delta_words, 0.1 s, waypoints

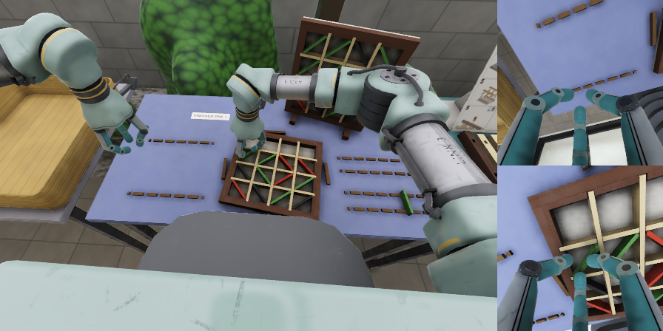R -4 545 413, -1 100 1, 53 2 -85, 23, tips 0 -20 147, 17 10 146, -17 10 147. L -298 424 339, 0 100 0, 99 0 14, 21, tips 0 18 147, 17 -9 147, -16 -9 147. Base. Camera 599, 0 84 54, 100 0 0

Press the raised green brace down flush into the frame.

R down 21 ccw 1 open 1t500500500i501500501m500500500 L right 0 tipaway 0 close 1t500501500i500500500m500500500 B500500500
